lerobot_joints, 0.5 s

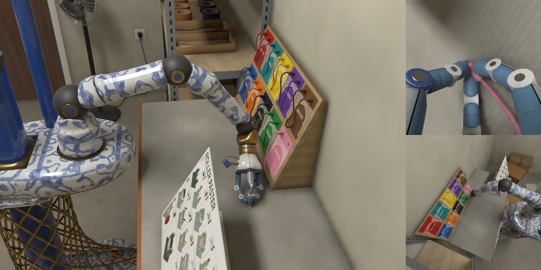R joints 0 69 1 72 -57 62 -45, 600 -173 15, -7 -73 -68, 7 68 -73, 7, tips 0 -14 147, 11 3 147, -10 2 147. Torso joints 586. Base. Camera 331 -1135 963, 10 81 -57, 99 -12 -1
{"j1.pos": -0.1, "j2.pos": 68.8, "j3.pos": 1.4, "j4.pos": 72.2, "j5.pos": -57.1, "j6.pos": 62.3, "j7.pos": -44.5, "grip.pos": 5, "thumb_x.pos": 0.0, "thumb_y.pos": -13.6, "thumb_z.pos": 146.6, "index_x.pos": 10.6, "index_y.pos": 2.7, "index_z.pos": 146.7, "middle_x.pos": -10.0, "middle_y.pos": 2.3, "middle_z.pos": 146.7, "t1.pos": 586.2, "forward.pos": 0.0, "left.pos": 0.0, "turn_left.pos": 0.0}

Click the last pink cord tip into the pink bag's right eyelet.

{"j1.pos": -0.1, "j2.pos": 68.6, "j3.pos": 1.5, "j4.pos": 72.3, "j5.pos": -57.0, "j6.pos": 62.4, "j7.pos": -44.7, "grip.pos": 0, "thumb_x.pos": 0.0, "thumb_y.pos": -13.1, "thumb_z.pos": 146.5, "index_x.pos": 3.7, "index_y.pos": 4.4, "index_z.pos": 145.2, "middle_x.pos": -1.1, "middle_y.pos": 2.8, "middle_z.pos": 144.2, "t1.pos": 586.0, "forward.pos": 0.0, "left.pos": 0.1, "turn_left.pos": 0.0}
